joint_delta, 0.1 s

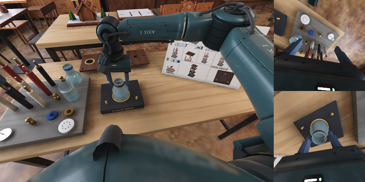R joints 99 14 -97 89 -81 86 -95, 454 -4 838, 0 -1 -100, 20 98 -1, 58. L joints 128 74 -100 115 111 -109 61, 351 340 985, 0 0 -100, -29 96 0, 110. Torso joints 249. Base. Head -11 49. Camera 106 -15 1174, 64 -12 -76, -19 -98 0

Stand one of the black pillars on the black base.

R508500506499507508499500 L490490497485491509496460 B500500500
